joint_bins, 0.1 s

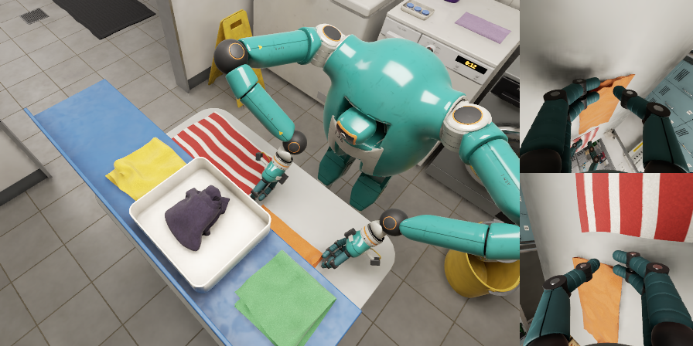R joints 112 47 -113 127 47 -72 -65, 458 -123 865, 55 -11 -83, -83 -8 -55, 18, tips 0 -18 145, 12 17 147, -12 17 146. L joints 92 77 -104 131 -155 41 116, 463 178 860, 56 -31 -77, 83 21 52, 18, tips 0 18 145, 12 -17 147, -12 -17 146. Torso joints 459. Base. Camera 845 239 1809, -41 -37 -83, -70 72 2

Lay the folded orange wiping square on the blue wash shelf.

130 137 130 128 137 138 119 36 128 128 128 128 128 128 128 128 128 139 130 121 125 150 121 112 37 128 128 128 128 128 128 128 128 128 128 128 128 128
